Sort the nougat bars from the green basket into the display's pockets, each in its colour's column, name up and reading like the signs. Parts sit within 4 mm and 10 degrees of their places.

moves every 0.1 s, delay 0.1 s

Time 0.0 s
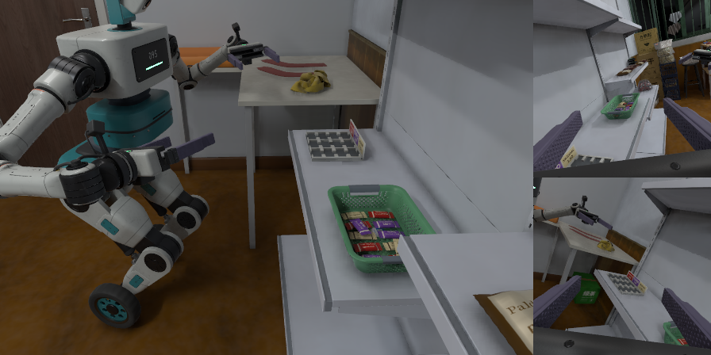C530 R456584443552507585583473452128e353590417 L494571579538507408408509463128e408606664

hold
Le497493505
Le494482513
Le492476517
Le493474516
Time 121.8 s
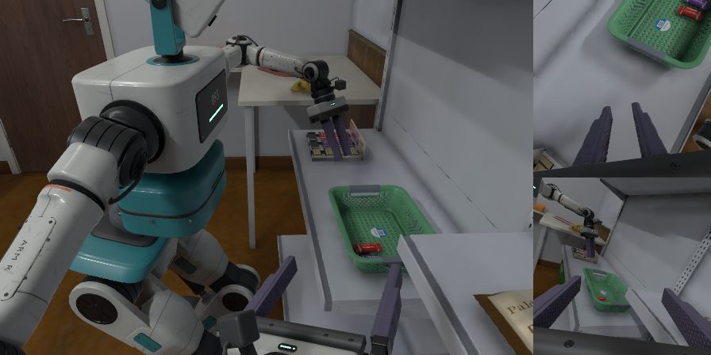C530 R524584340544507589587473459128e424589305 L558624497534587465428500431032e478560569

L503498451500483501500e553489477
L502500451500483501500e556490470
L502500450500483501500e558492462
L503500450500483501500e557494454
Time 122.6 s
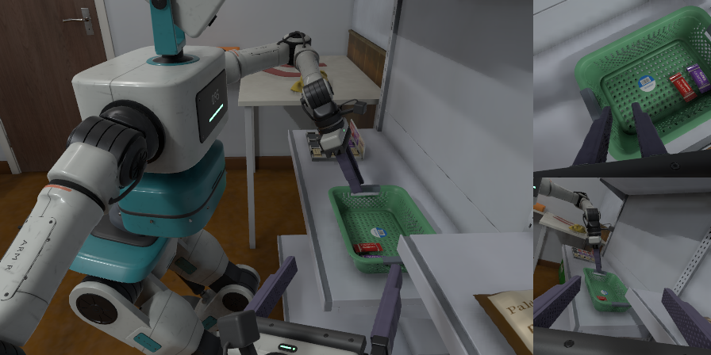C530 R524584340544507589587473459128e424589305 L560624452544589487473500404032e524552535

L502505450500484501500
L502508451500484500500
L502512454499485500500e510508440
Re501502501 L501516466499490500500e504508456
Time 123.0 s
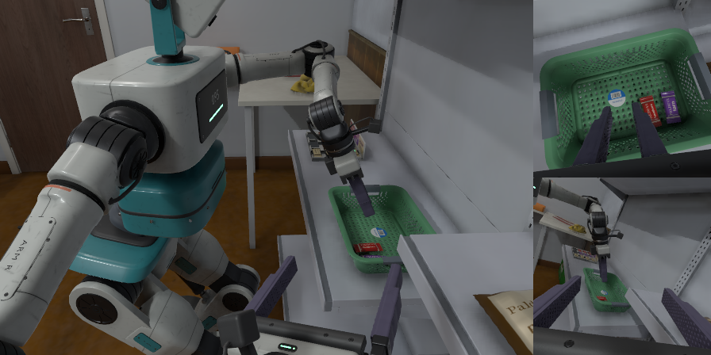C530 R524584340544507589587473459128e424589305 L561627430544590500498501400032e536555505

L501518479500495500500
L501512491
L500503498499500500500
L500500500
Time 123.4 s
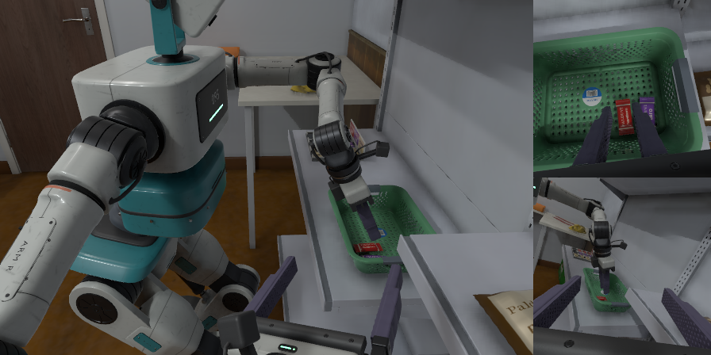C530 R524584340544507589587473459128e424590305 L561633419544590504509501400032e536558490

hold
L501502500
L501510500500501500500
L500518500500502500500
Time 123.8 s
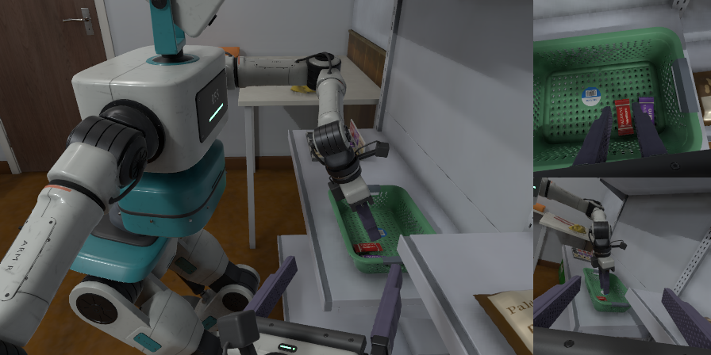C530 R524584340544507589587473459128e424590305 L561634419544590504508500400032e537558491

L500520500500502500500
L500518500
L500514500
L500509500
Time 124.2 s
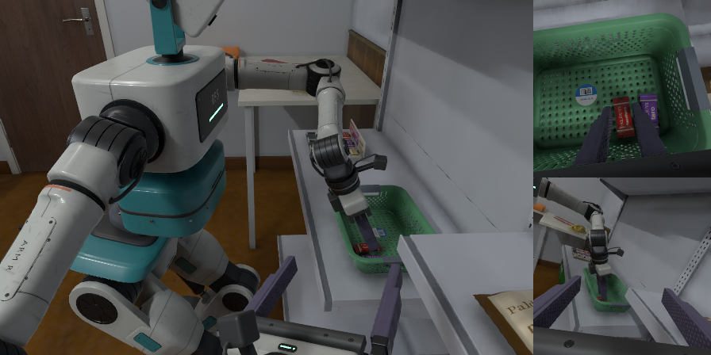C530 R524584340544507589587473459128e424590305 L561642419544590503506500400032e536563490

hold
hold
L500500500500500500491
hold
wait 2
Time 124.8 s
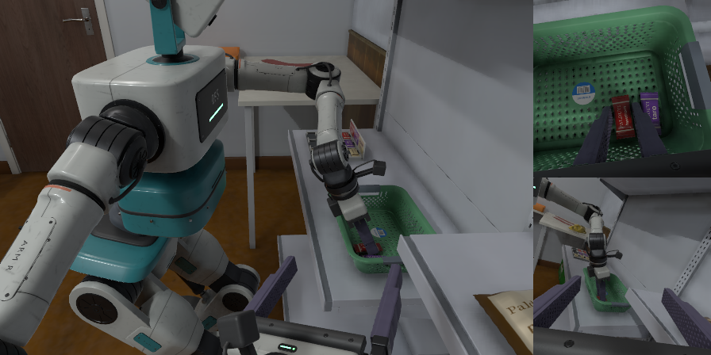C530 R524584340544507589587473459128e424590305 L562644419544590503506500400032e536564490

hold
hold
L500500499500500500495
hold
hold
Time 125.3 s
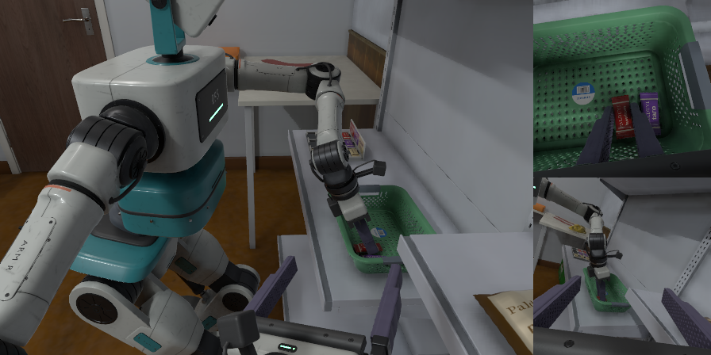C530 R524584340544507589587473459128e424590305 L562644419544590503506500400027e536564490

hold
L500493501
L499484503
L498478514500502500500
L497476527500505500500
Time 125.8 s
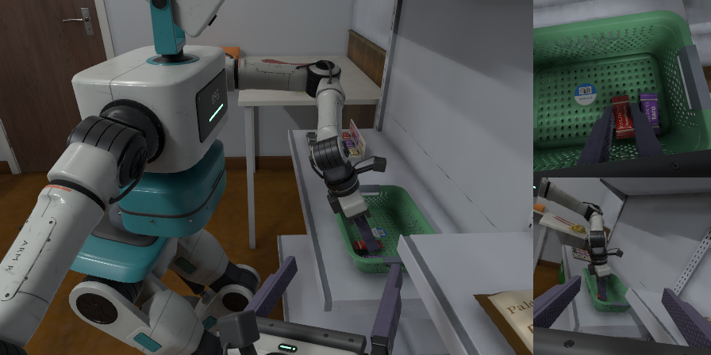C530 R524584340544507589587473459128e424590305 L561641420544590503506500400027e536562491

L496478538500510500500
L495480544500513500500e490481558
Re500500500 L495482546501514501500e484484560
L495484547501514501500e477489560
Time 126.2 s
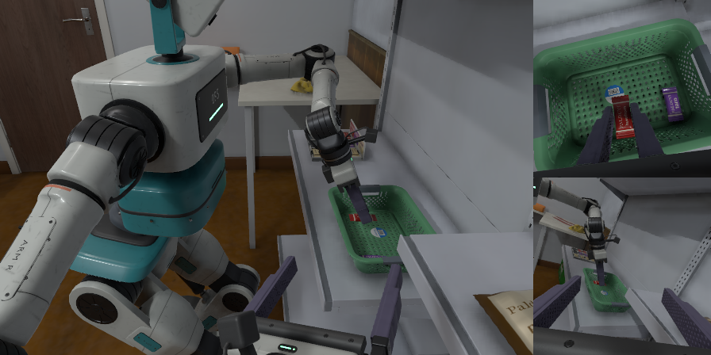C530 R524584340544507589587473459128e424589305 L560631435545589496492499400027e534555512

L495486547501514500500e470493562
L495485548500514500500e462494561
L494488548500514501500
L495488548501514501500
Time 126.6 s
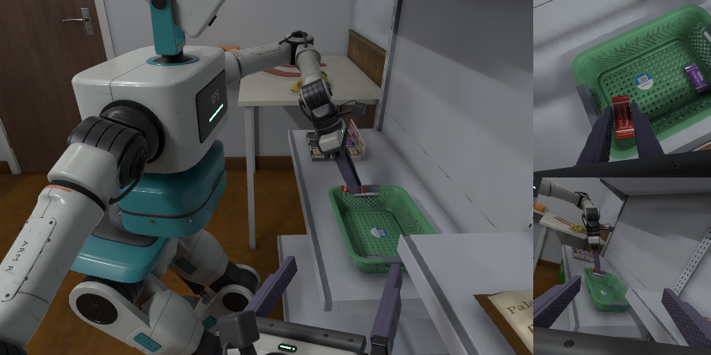C530 R524584340544507589587473459128e424590305 L558624456543589486470500404027e521551539

L495489548501514500500
L495491549501514500500
L495493549500515500500
L495495549500515500500
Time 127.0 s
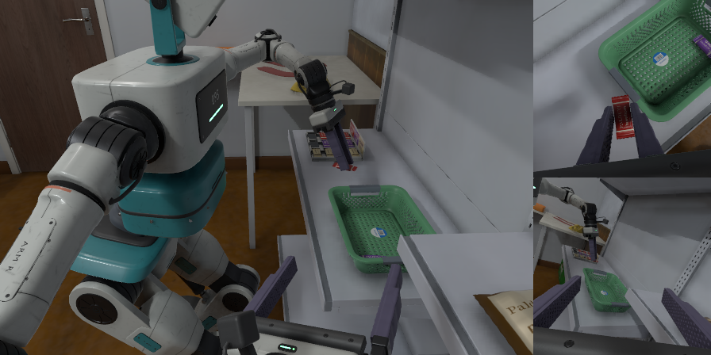C530 R524584340544507589587473459128e424590305 L555619478538590478450500413027e498554561

L494497550501514500500
L495498551501514500500
L495500550501515500500
L494502550501515500500
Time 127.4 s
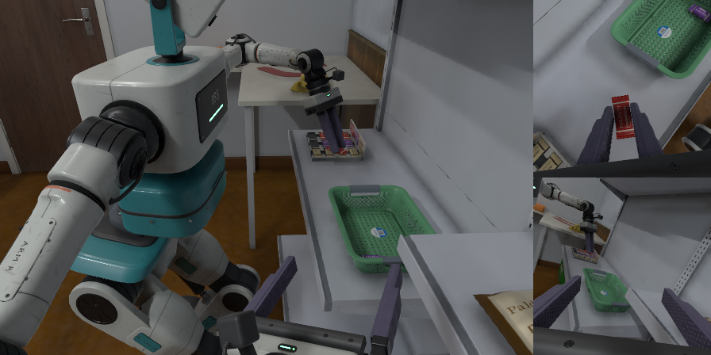C530 R524584340544507589587473459128e424590305 L553617500533589470433500426027e474559570

L494503550501515500500
L495504550501515500500e483507500
L495506550501515500500e490507500
L495507550501515500500e496503500
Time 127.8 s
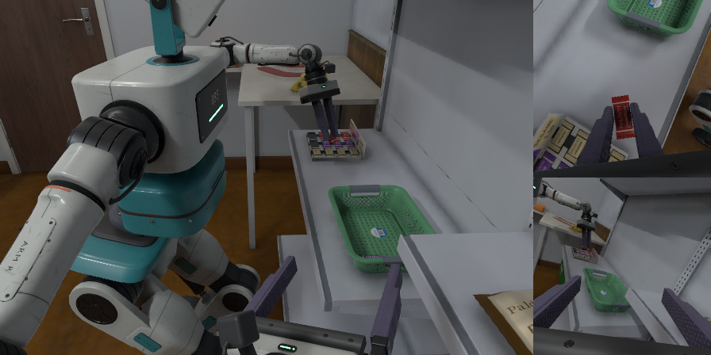C530 R524584340544507589587473459128e424590305 L551618522525589463418500443027e463562571

L494509550501515500500e501500500
L494509549501515500500e506498500
L495510549501515500500e511498499
L495511550501515500500
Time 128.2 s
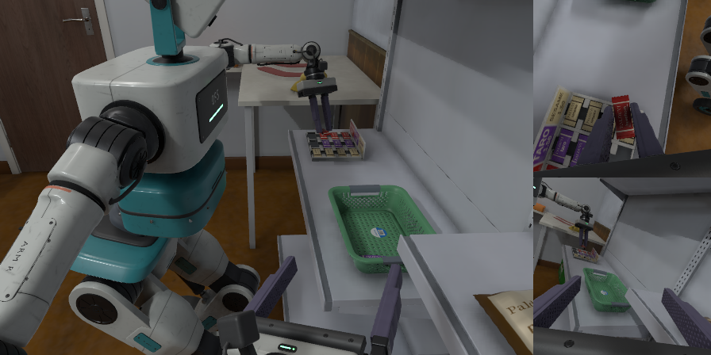C530 R524584340544507589587473459128e424590305 L548621545516589458407500463027e462563571

L495512550502515500500
L495514549502515500500
L495515547501514500500
L496516544501512500500
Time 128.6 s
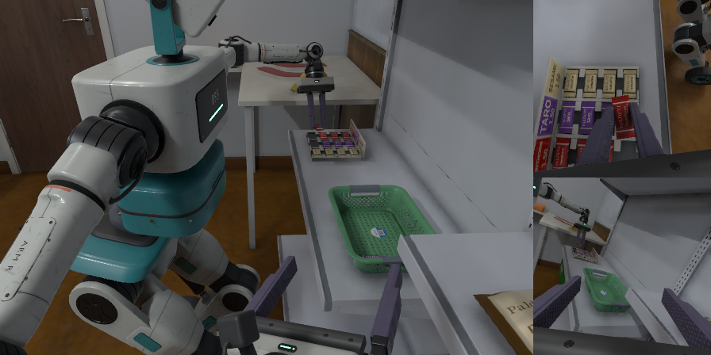C530 R524584340544507589587473459128e424590305 L546627567507589455401500486027e472561570

L497517535502509500500
L498518525502505500500
L499512514
L500505505
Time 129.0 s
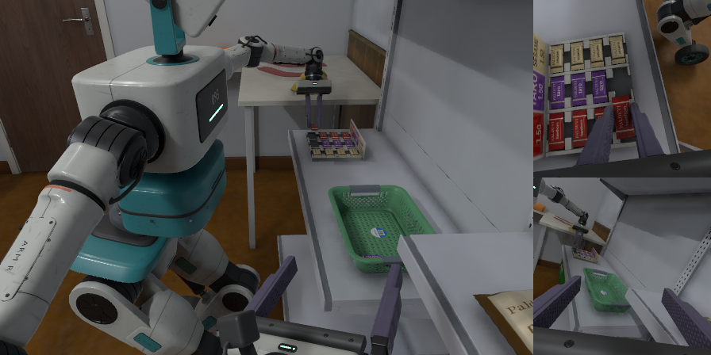C530 R524584340544507589587473459128e424590305 L545634582501589455400500499027e486560566

hold
hold
L499507500500501500500
L498514500
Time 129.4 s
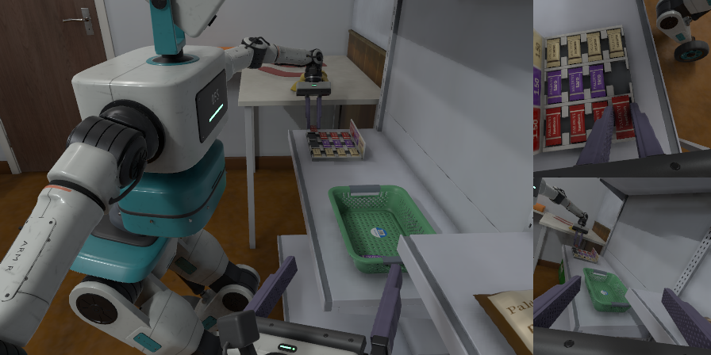C530 R524584340544507589587473459128e424590305 L545635583501590456400500499027e487560566

L499516500
L500513500
L500509500
L500506501501500500515
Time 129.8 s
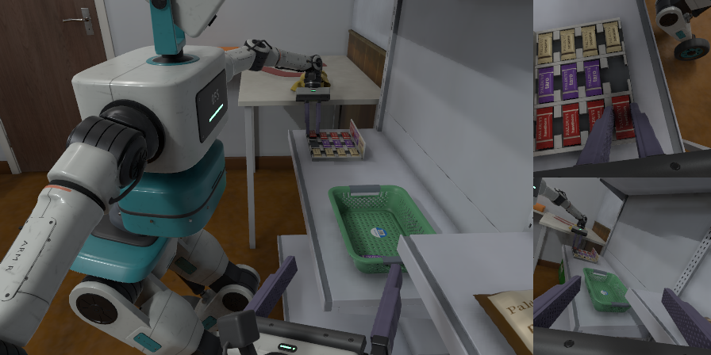C530 R524584340544507589587473459128e424590305 L544641583500590456400500500027e489562565

L500503500500500500505
L499501500
hold
hold
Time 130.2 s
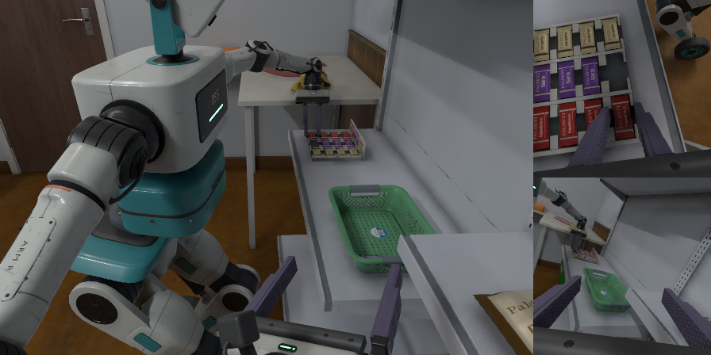C530 R524584340544507589587473459128e424590305 L544643583500590456400500500032e490563565

hold
L500492500
L500484497
L502480484500498500500
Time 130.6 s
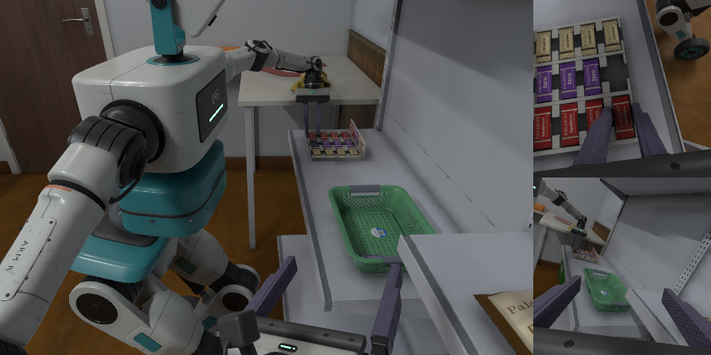C530 R524584340544507589587473459128e424590305 L544640583500590456400500500032e489562565

L503480470500495501500
L505482459500491500500
L505486451499488500506
L505489447498487500500
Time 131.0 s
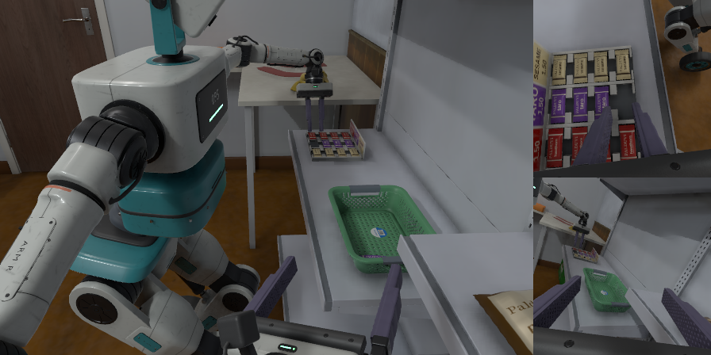C530 R524584340544507589587473459128e424590305 L546632569505590457401500490032e476560569

L506490446497486500500e475506502
L506491446497486500500e480506501
L506492447498487500500e486506500
L506494447498487500500
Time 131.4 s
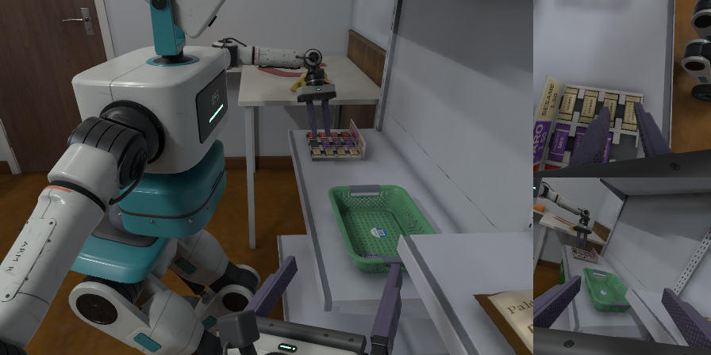C530 R524584340544507589587473459128e425590305 L548628545514589457405500469038e464562571

L506495446498486499500
L505495446498486499500
L505496447498486500500
L506497447498487500500
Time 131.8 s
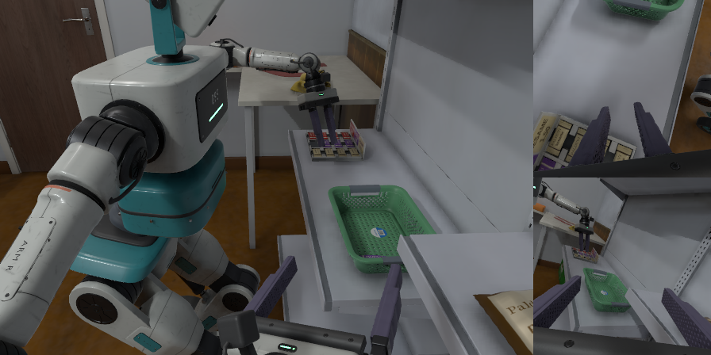C530 R524584340544507589587473459128e424590305 L550625522524588460413501450038e462563571

L506497447498487499500
L506497447498486499500
L506498448498486499500
L506499448498486499500
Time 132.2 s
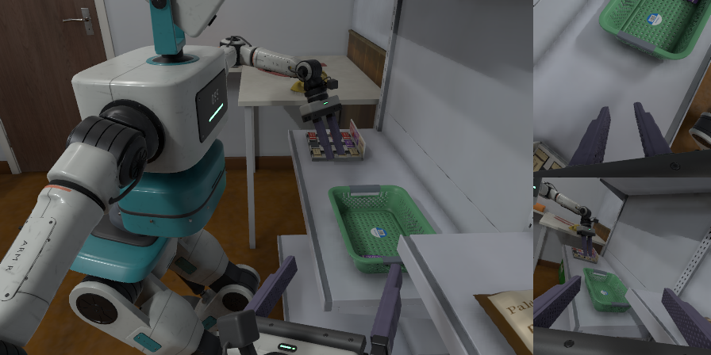C530 R524584340544507589587473459128e424590305 L553624498533587464426501433038e471560570

L505499448498486500500
L506499448499487500500e555489479
L506500448499487499500e559487471
L506500449499486499500
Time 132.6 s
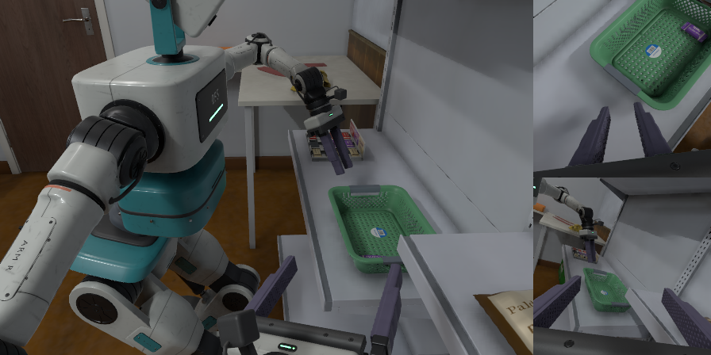C530 R524584340544507589587473459128e424590305 L555624475540587471440500420038e492557564

L505500448499486499500
L506500448499486499500
L506501448499486499500e549496442
L506501448499487499500e542498436
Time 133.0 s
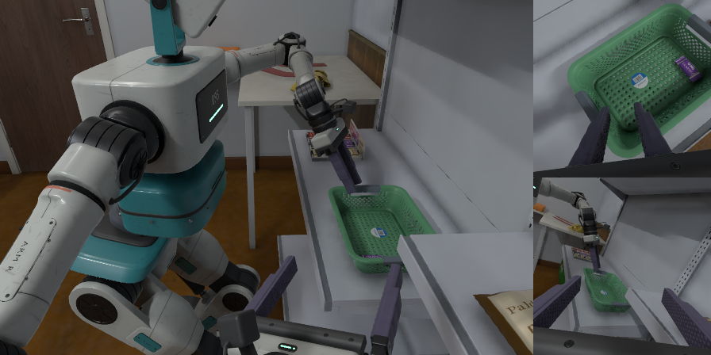C530 R524584340544507589587473459128e425590305 L558624452547586479459500409038e518554543

L506502449499487498500e534501433
L505503449499487498500e526504433
L505505449499487499500e518507432
L505507449499487499500e511508432
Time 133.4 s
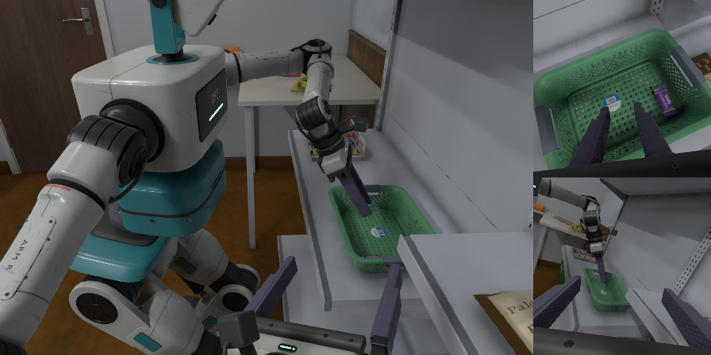C530 R524585340544507589587473459128e424590305 L560626429552585489478500402038e534554514

L505510451499488499500
L504515462500492499500
L503517476500497499500
L502512489
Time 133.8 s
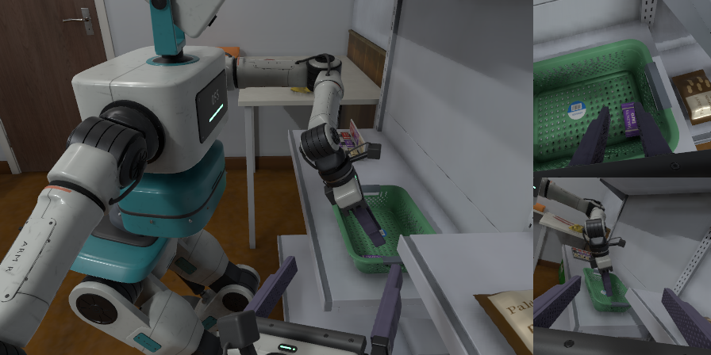C530 R524584340544507589587473459128e424590305 L562631410554584497494501400038e536558486

hold
L500501500
hold
L500501500
L500509500500499500500
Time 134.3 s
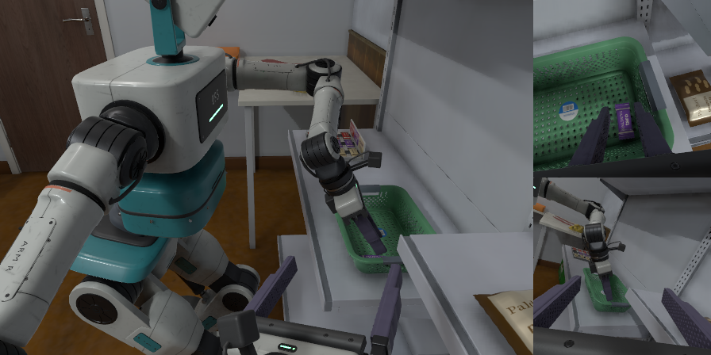C530 R524584340544507589587473459128e424590305 L562633408554584497494500400038e536560483

L500518501
L500521500
L500519500
L500514500
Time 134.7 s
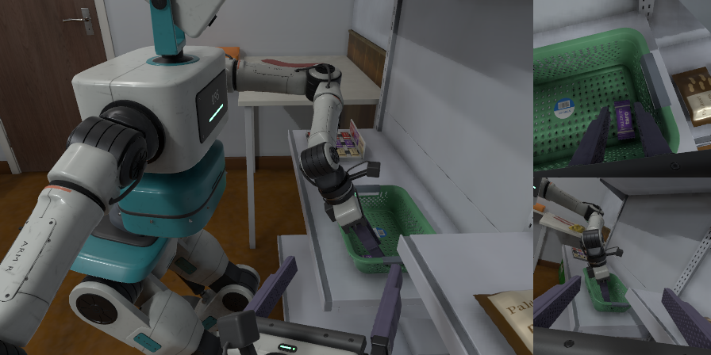C530 R524584340544507589587473459128e424590305 L562639408554584497495500400038e536564482

L499509500
L500504500
hold
hold
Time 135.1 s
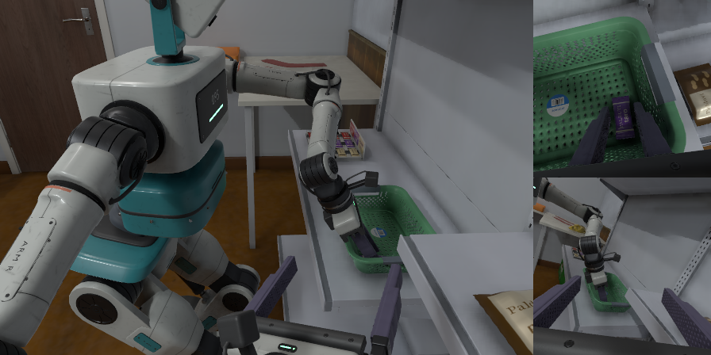C530 R524584340544507589587473459128e424590305 L562644408554584497494500400038e535567482

L500500500499500500485
hold
hold
hold
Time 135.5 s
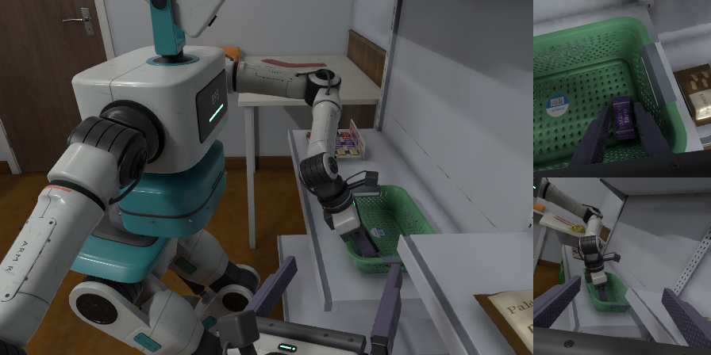C530 R524584340544507589587473459128e424590305 L562644409554584496494499400037e535567483

hold
hold
L500492500501499500495
L500484502500500500500
L498475511500503500500
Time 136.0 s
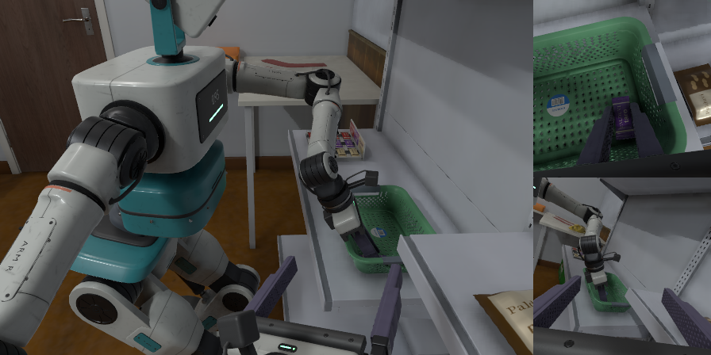C530 R524584340544507589587473459128e424590305 L562643409554584497495500400027e535566482

L497471524500505500500
Re501500500 L496473534500509500500e501477546
L495478542501513501500
L494484547501514501500
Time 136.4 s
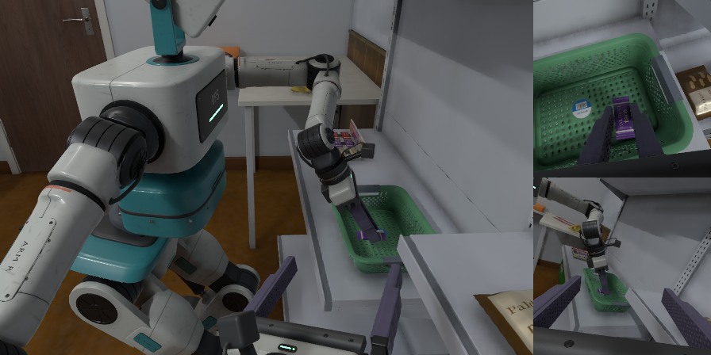C530 R524584340544507589587473459128e425590305 L561631418554584492486499401027e537558496

L495489549500514500500
L495493550500514500500
L494495550501514501500e467493567
L494497550501514501500e459495564
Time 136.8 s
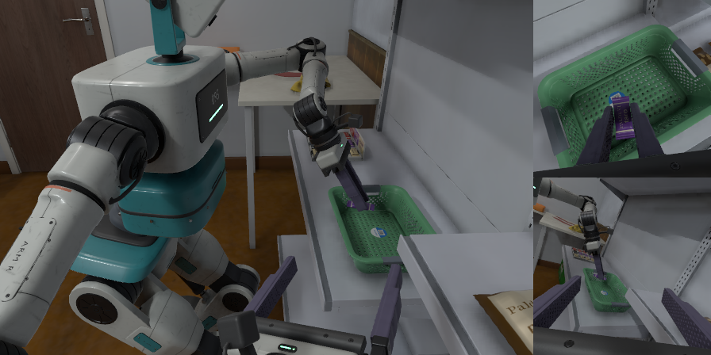C530 R524584340544507589587473459128e425590305 L559625439551584480465499406027e529554526

L493498549500514500500e451500560
L494499550500514500500
L494500551501514500500
L494500551501514500500
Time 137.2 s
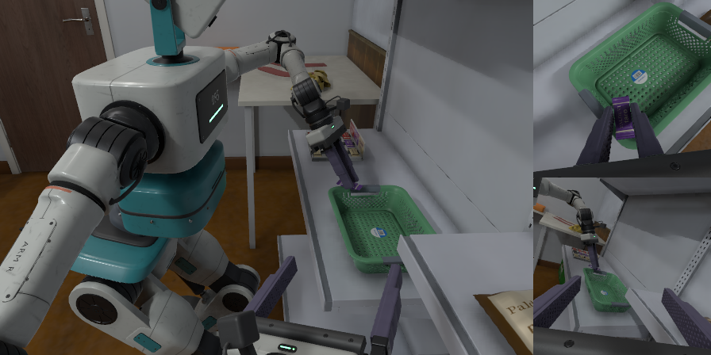C530 R524584340544507589587473459128e425590305 L556624461545584470445499416027e508554554

L494500550500515500500
L495500551500515500500
L495501551501515500500
L494502550501515500500
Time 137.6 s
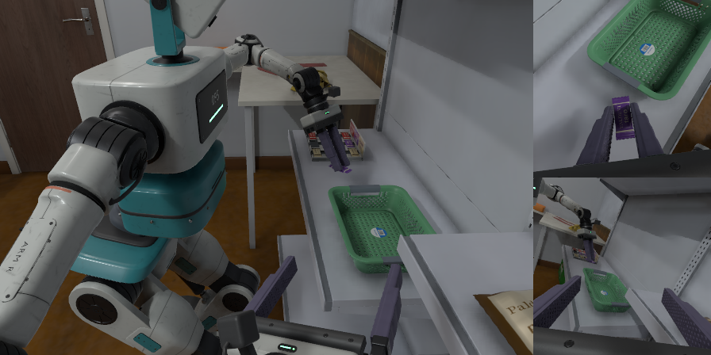C530 R524584340544507589587473459128e425590305 L554624484538583460428499430027e480559568

L493503550501515500500
L493503551501515500500
L494503551501515501500
L494503551501515500500e492505499
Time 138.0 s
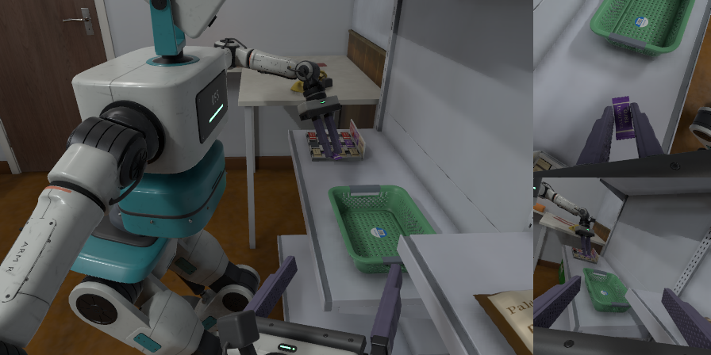C530 R524584340544507589587473459128e425590305 L551625507528584453415500448027e464562571

L494504550501515500500e497504500
L494505551501515500500e502500500
L494506551501515500500e510497500
L494506551501515500500e515497499
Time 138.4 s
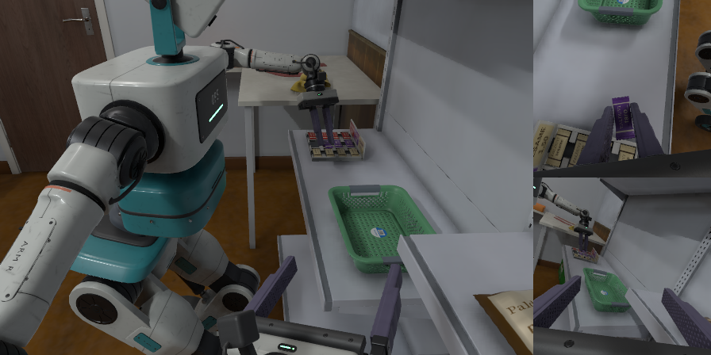C530 R524584340544507589587473459128e425590305 L548626529517584448405499468027e462564571

L494508551501515500500
L495510551501515500500
L495512548502514501500
L496515537502510501500
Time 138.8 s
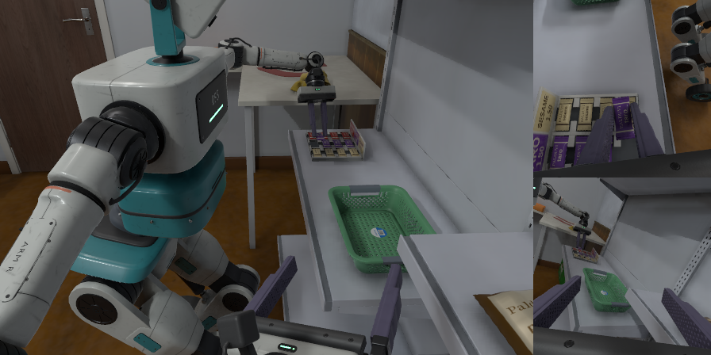C530 R524584340544507589587473459128e425590305 L546629552505583445400500490027e471562570

L497516525502505500500
L499510513
hold
L500501500
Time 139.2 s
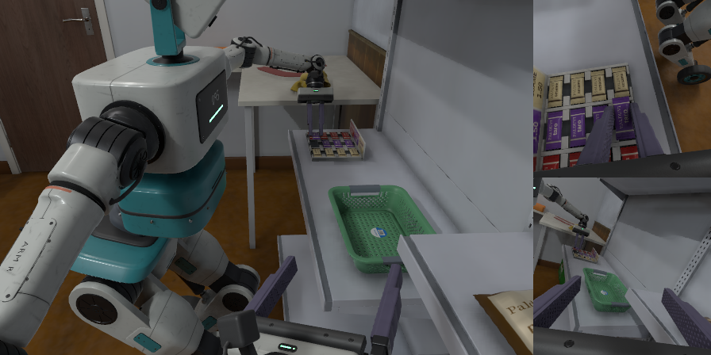C530 R524584340544507589587473459128e425590305 L545635564500584445400500499027e479560569

hold
L500501500
L499508500499500501500
L498514500
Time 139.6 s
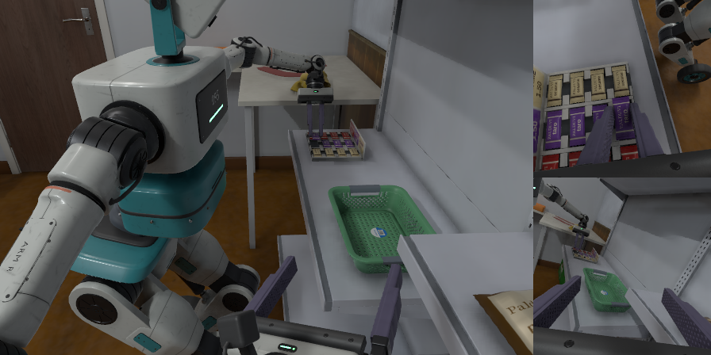C530 R524584340544507589587473459128e425590305 L545635564500584446400500499027e479560569

L499515500
L499513500
L500510500
L500506500501500500515
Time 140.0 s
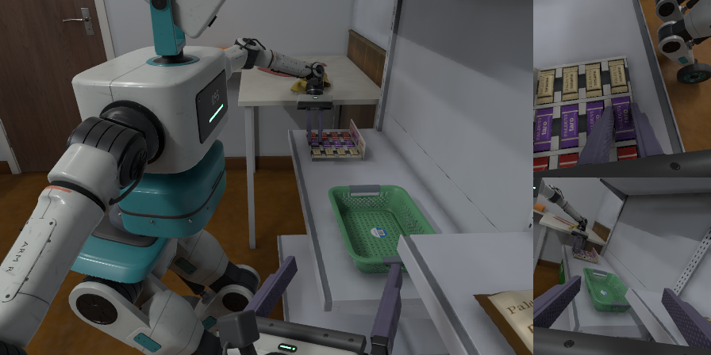C530 R524584340544507589587473459128e425590305 L544642564499584445400499500027e481561568

L500503500500500500505
L500501500500500500500
hold
hold
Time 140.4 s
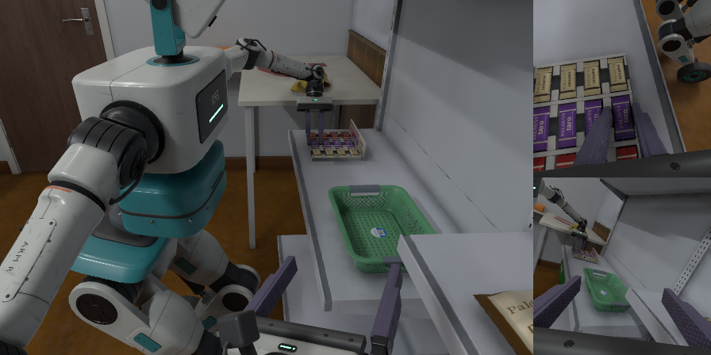C530 R524584340544507589587473459128e425590305 L544643564499584445400499500032e482561568

hold
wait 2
L500492500
L499483500500499500500
L498475501500494500500
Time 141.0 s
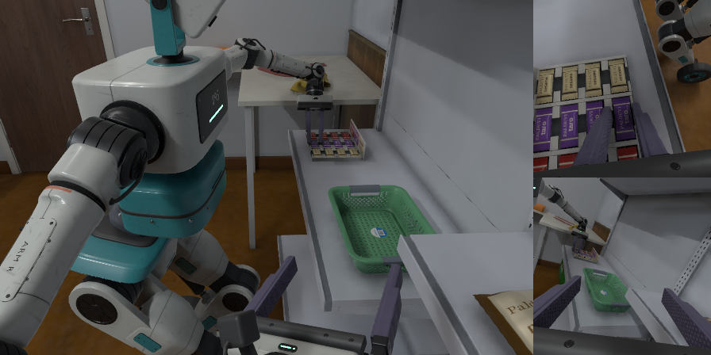C530 R524584340544507589587473459128e425590305 L544640564499584446400499499032e481561568

L498469502501487500540
L495467504501483500540
L493467505501482500540e463509503
L492469507501482500540e468512502
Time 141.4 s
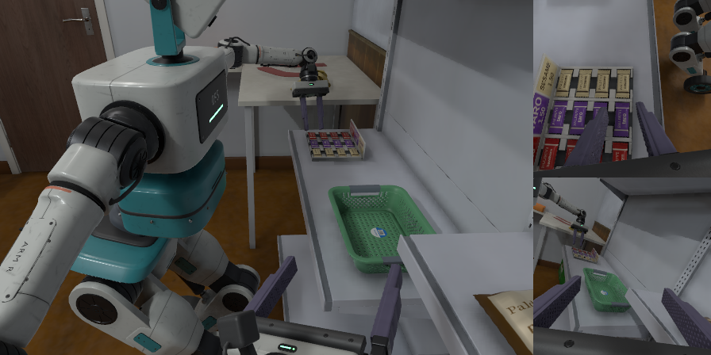C530 R524584340544507589587473459128e425590305 L542627565511585448402499479055e469562571

L491470508500482500540
L489470510500482501540
L487470511501482501522
L486472512501481501500
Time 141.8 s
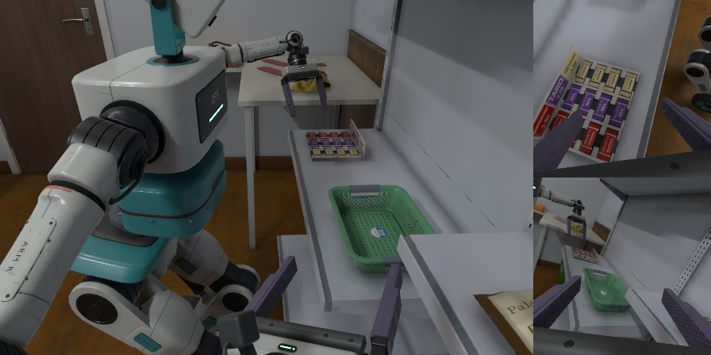C530 R524584340544507589587473459128e425590305 L538613570524586455412500452128e455566571

L486473512500482501500
L487476512500485500500e485506497
L489480510500489500500e489506497
L494489506500494500500
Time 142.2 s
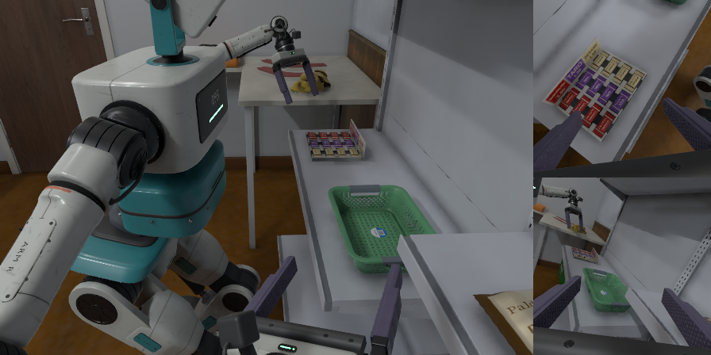C530 R524584340544507589587473459128e425590305 L532601575535586463427500431127e445569569

L498497502
L500500500500500501500
hold
hold
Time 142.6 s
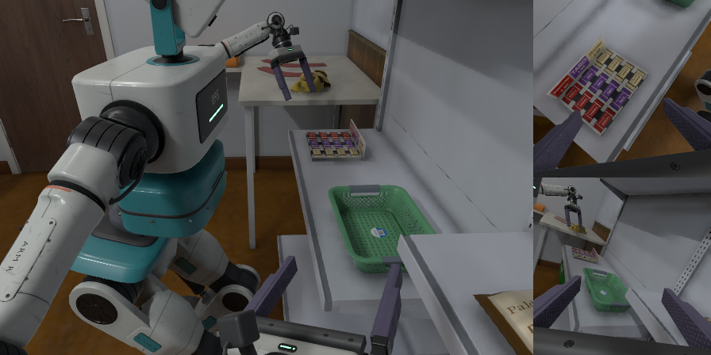C530 R524584340544507589587473459128e425590305 L531600576536586465430500429127e444569569

hold
hold
hold
hold
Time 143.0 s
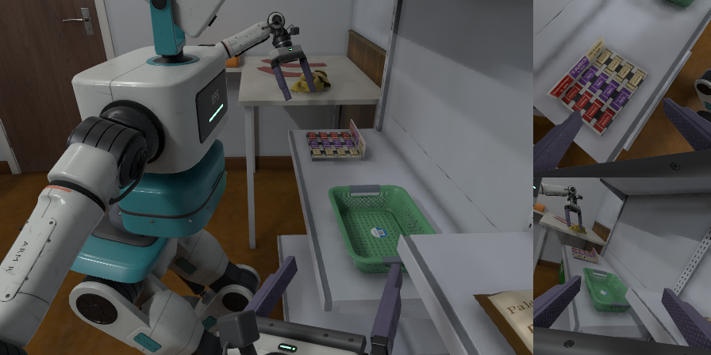C530 R524584340544507589587473459128e425590305 L531600576535587464429500429127e444569569

hold
hold
hold
hold
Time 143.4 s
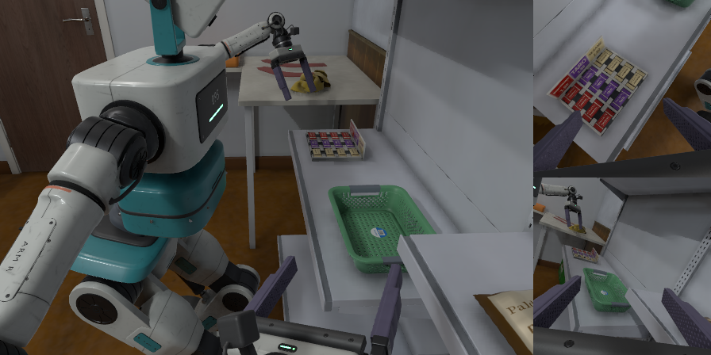C530 R524584340544507589587473459128e425590305 L531600576535587464429500429127e444569569

done
